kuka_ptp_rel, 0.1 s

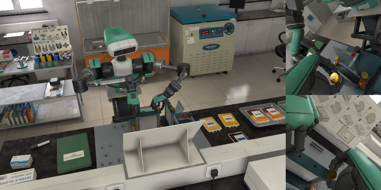R joints 107 24 -88 110 63 -89 85, 480 27 225, 0 1 -100, 100 0 0, 24, tips 14 27 124, 24 65 125, 7 66 125, -10 42 58, -22 41 52. L joints 101 51 -85 86 129 -90 -77, 480 178 225, -1 -1 -100, 41 91 -1, 24, tips 16 -28 124, 23 -66 125, 6 -67 125, -10 -41 58, -22 -39 53. Torso joints 239. Base. Camera 1816 -171 1187, -84 15 -52, 21 98 -4

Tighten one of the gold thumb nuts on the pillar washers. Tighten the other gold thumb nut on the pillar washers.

R: PTP_REL {A1 -0.94, A2 3.05, A3 0.63, A4 -0.25, A5 4.14, A6 7.29, A7 -13.95}
R: GRIP(24.8)
L: PTP_REL {A1 0.99, A2 3.82, A3 -1.00, A4 5.58, A5 -4.04, A6 6.99, A7 12.22}
L: GRIP(25.9)
L: SET_thumb({thumb_x 0.2, thumb_y 1.2, thumb_z 0.3})
